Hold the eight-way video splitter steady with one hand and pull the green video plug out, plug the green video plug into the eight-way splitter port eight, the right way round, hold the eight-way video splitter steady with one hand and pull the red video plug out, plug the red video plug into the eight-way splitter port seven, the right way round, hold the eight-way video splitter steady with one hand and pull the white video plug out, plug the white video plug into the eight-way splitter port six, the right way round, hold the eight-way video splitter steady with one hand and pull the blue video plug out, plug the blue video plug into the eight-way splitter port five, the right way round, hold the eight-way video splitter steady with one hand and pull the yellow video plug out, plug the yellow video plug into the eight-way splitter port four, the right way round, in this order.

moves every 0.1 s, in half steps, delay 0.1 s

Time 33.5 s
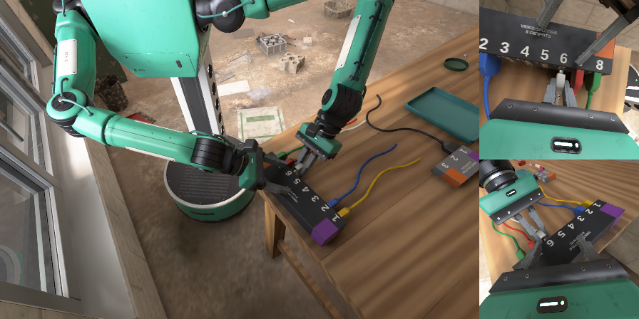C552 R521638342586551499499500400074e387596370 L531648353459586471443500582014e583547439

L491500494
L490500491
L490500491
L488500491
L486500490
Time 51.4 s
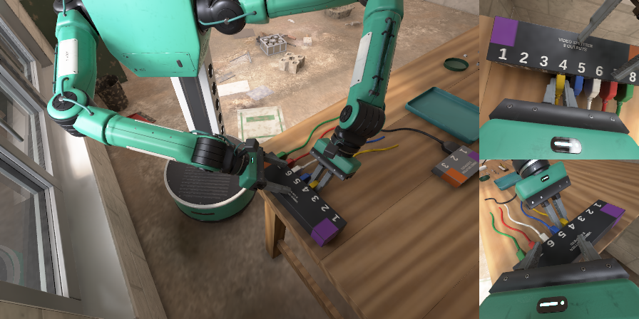C552 R522638342586551499499500400074e387596370 L538648338459587473443499582014e584557431

R494538498
L488500491
R498538501
R499538502 L486500490
L485500488
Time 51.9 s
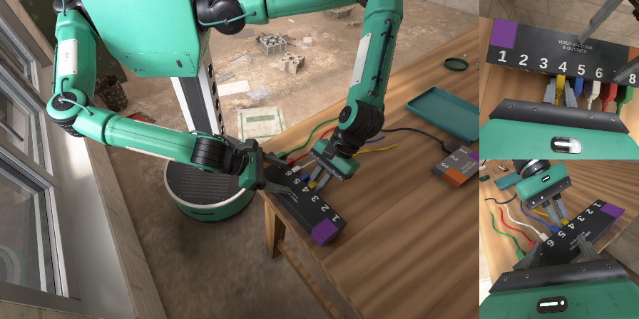C552 R522638342586551499499500400074e387596370 L538648337459587473443499582014e584559431

hold
hold
L486500490
R494538498 L491500494
R491538496 L497500497
L498500499
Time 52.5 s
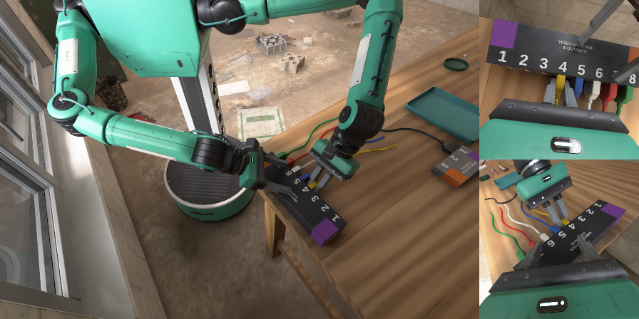C552 R522638342586551499499500400074e386596370 L538648337459587473443499582014e584559431

R492538498 L500500500
hold
hold
hold
R503538505 L491502494
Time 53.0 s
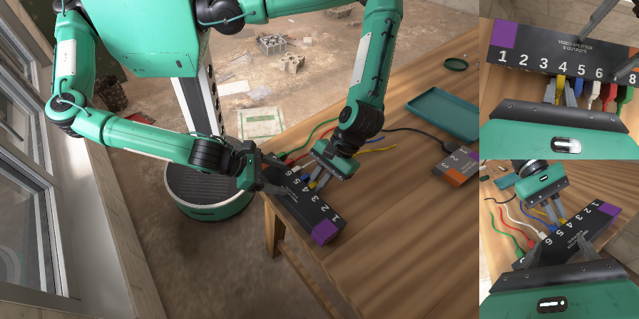C552 R520638341586551499499500400074e386596370 L538648337459587472443499582014e584557431

R506538508 L485502488
L483502485
L483502485
L483502485
hold
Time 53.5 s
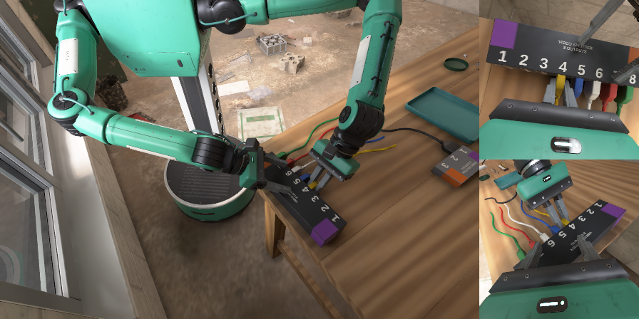C552 R521638342586551499499500400074e386596370 L537648337459587473443499582014e585561431

R494538498 L491502496
R492538498 L498502499498498501500
L501502502
R494538498 L501502502
hold
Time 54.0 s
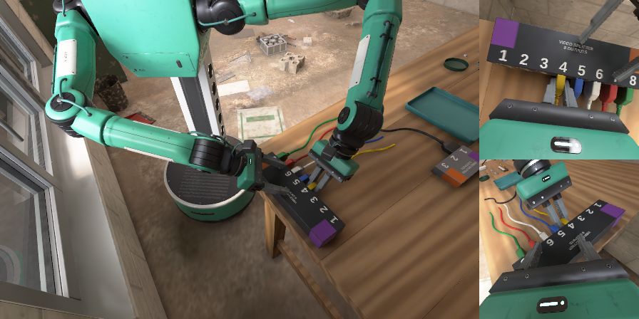C552 R520638341586551499499500400074e386596370 L537648336459587473444499583014e584559431

hold
R501538504
L503502503
hold
L500500500
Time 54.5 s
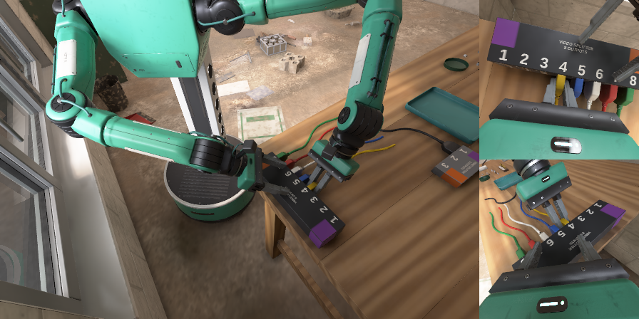C552 R521638341586551499499500400074e386596370 L537648336459587472443500582014e584558431

hold
R496538501 L500500500
hold
hold
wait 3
L500500500500500500510
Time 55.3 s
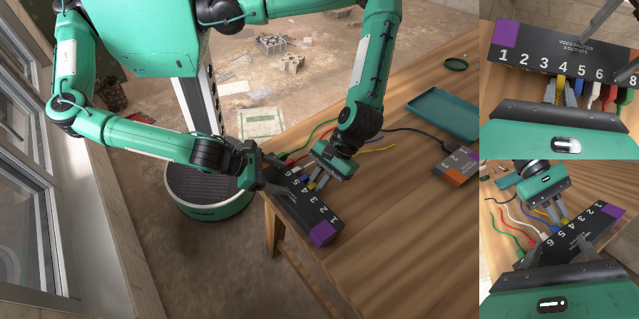C552 R521638341586551499499500400074e386596370 L537648336459587472443500582014e584559431

L500500500500500500508
hold
R498528501 L505492503
R498514501 L513480507
R493492502 L519466513
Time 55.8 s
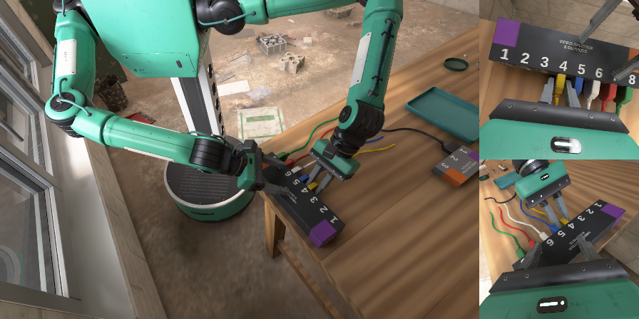C552 R520638341586552499499500400074e386595370 L538647337459587472443500582022e584558431

R487468503 L520456518
R474442504 L518452517
R459432506 L514460516500500500504
R450432503 L508474510501504498500
R444438502 L499488502501510496510
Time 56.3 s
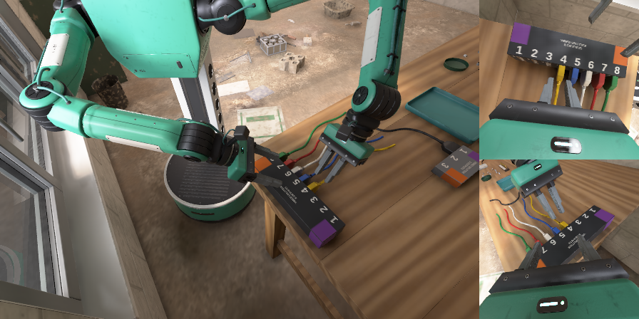C552 R514627341584555499499500400074e380585367 L543636340459587472443500582026e582545436

R442446501 L495496495500518494500
R443454504 L491498494498524491509e505526483
R453466504 L490494491497530489500e505532481
R466476503 L488492491497534487510e506544477
R481488503 L487494488497536487500e507554475
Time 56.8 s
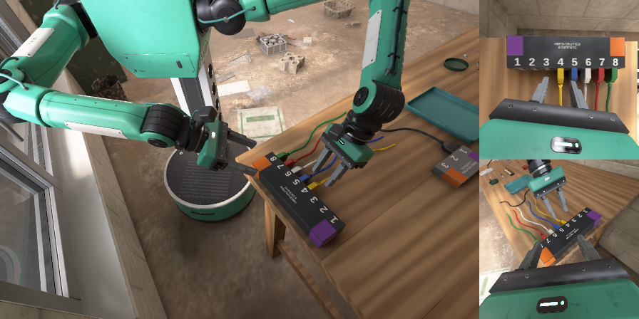C552 R500614341584555499499500400074e365575364 L542635338460590480463505593052e583548433

R491494502 L488494489497536487509e503546472
L490494489497534487500e497518470
L490492489495534486509
L487492488495536486500
L485492488497536487510
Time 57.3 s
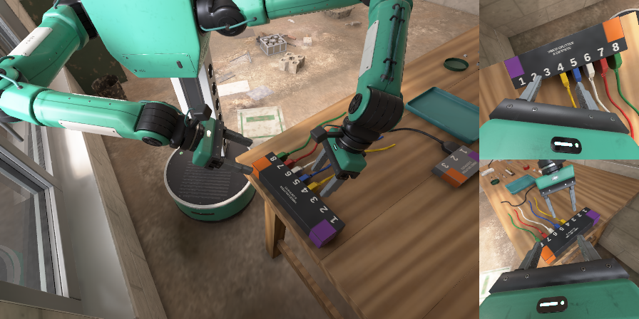C552 R498613341584555500499500400074e362574364 L539634333467594490497510599070e583554426

L487494488497536487500
L489494487497536487509
L491494487497536487500
L489494487497534487510
L489494487495534486500
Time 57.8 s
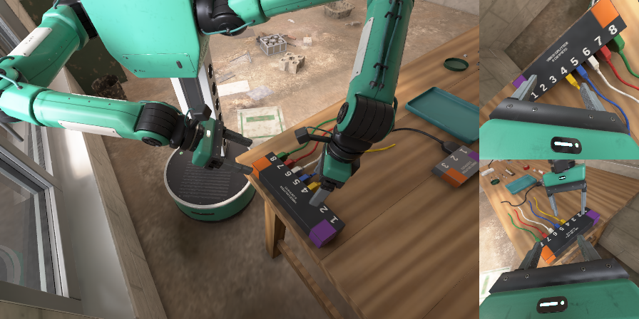C552 R498613341584555500499500400074e362574364 L536633329476597498532510594099e576544414

L490494485495536486509
L490496485497536487500
L490496485497536487500
L490498485497536487500
L490500485497534487500
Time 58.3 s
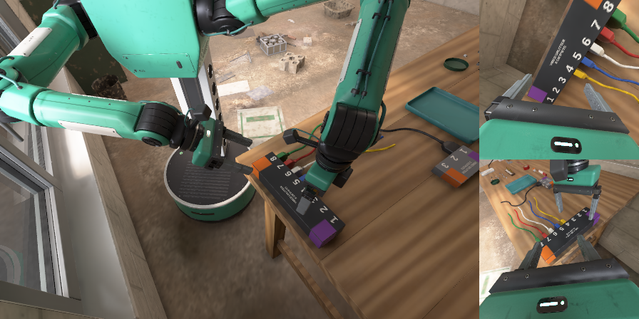C552 R498613341584555500499500400074e362574364 L534632324489599501563507577108e570539405

L491502487497532487500
L492502490497528489500
L493504494496522491500
L497504497498516493500
L499504498499510496500
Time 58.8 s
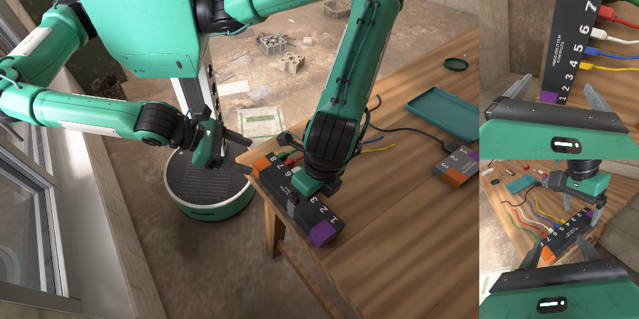C552 R498613341584555500499500400074e362574364 L532633321499600500582501558108e565536398

L498508499
L498506501
hold
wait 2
R497498503
L497496503
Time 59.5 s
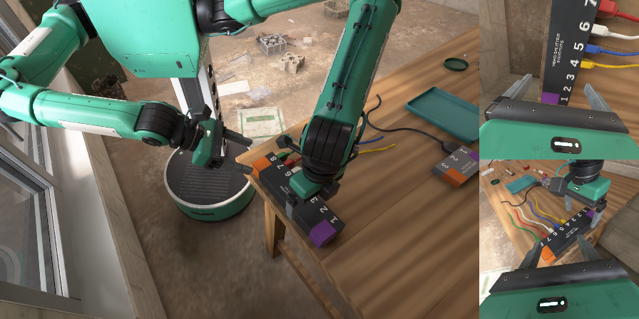C552 R498613341584555500499500400074e362574364 L532635320500600500583500555108e564536397

L497496505
hold
hold
hold
L499508504e494500492
L498522508499500502500e495506488
